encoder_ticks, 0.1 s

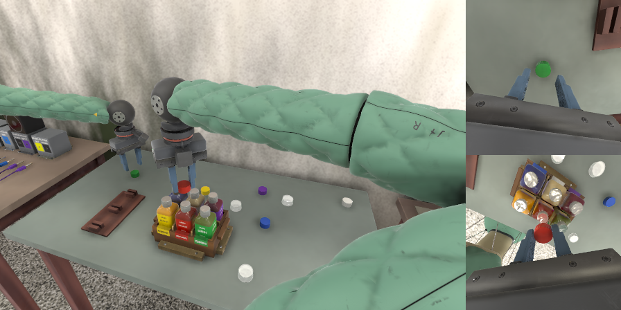R joints -46 126 66 130 117 -85 -153, 549 -207 200, 0 0 -100, 66 -75 0, 30. L joints 110 38 -109 103 -77 80 -50, 772 134 53, 0 0 -100, -93 36 0, 46. Torso joints 459. Camera 135 -451 556, 83 24 -50, 29 -96 2
1530,3483,2799,3522,3379,1082,312,30,3294,2484,804,3224,1172,2956,1480,46,459

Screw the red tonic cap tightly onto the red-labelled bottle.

1512,3487,2780,3533,3351,1109,321,25,3294,2483,804,3223,1172,2956,1480,46,459
